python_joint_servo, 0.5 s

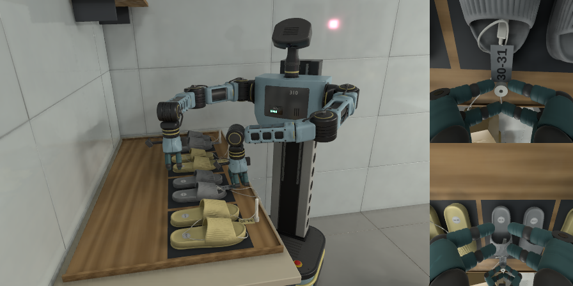R joints 91 28 -86 51 -92 94 -16, 619 -248 131, 0 1 -100, -78 -63 0, 16, tips 19 -16 109, 19 16 109, -19 16 109, -19 -16 109. L joints 81 -1 -92 69 -96 87 -69, 462 -63 27, -5 3 -100, -76 -65 2, 17, tips 19 16 109, 19 -17 109, -19 -6 107, -19 6 107. Torso joints 638. Base. Camera 1342 364 599, -80 -48 -37, -51 86 -3
right.servo_j([1.591, 0.490, -1.502, 0.891, -1.603, 1.637, -0.284])
right.gripper.move(0.016)
right.move_thumb(0.019, -0.016, 0.109)
right.move_index(0.019, 0.016, 0.109)
right.move_middle(-0.019, 0.016, 0.109)
right.move_ring(-0.019, -0.016, 0.109)
left.servo_j([1.411, -0.010, -1.614, 1.203, -1.673, 1.519, -1.208])
left.gripper.move(0.017)
left.move_thumb(0.019, 0.016, 0.109)
left.move_index(0.019, -0.017, 0.109)
left.move_middle(-0.019, -0.006, 0.107)
left.move_ring(-0.019, 0.006, 0.107)
torso.move(0.638)
base.move(0.000, 0.000, 0.000)

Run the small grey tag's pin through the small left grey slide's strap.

left.servo_j([1.411, 0.033, -1.612, 1.239, -1.675, 1.510, -1.216])
left.gripper.move(0.002)
left.move_thumb(0.019, 0.012, 0.106)
left.move_index(0.019, -0.009, 0.104)
left.move_middle(-0.019, -0.003, 0.105)
left.move_ring(-0.019, 0.003, 0.105)
